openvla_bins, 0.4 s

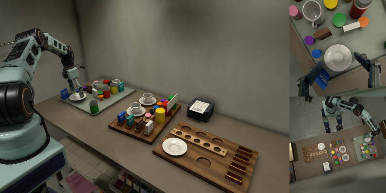R -445 -23 1274, 7 84 54, 68 35 -64, 120. Base. Camera 1424, -1 -87 -49

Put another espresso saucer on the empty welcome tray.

128 142 135 128 128 128 223 128 128 128
